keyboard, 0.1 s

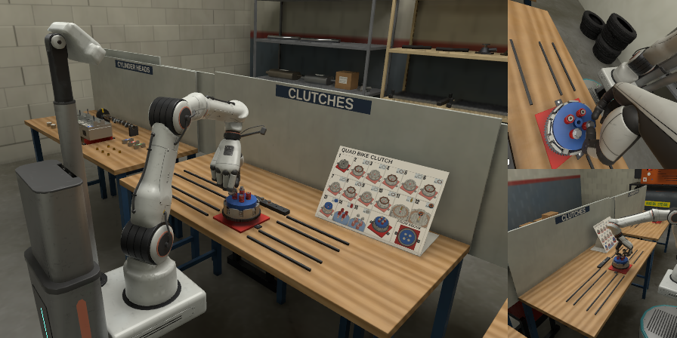R -64 632 1405, 3 98 19, -21 19 -96, 7, tips 24 46 154, 25 88 157, 9 62 105, -14 57 94, -31 55 85. Base. Camera 755, 1 36 93, 100 -2 0

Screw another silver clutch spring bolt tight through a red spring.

> s1 q12
